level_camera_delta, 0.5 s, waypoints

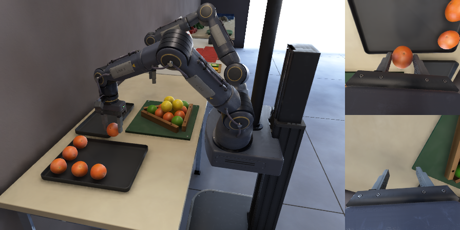R -111 517 1380, 0 100 0, 29 0 -96, 68. L -235 538 874, 0 100 0, -96 0 30, 53. Base. Camera 628, 0 48 88, 100 -1 0

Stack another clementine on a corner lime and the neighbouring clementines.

R500500500 L631457645500528500497 B500500500
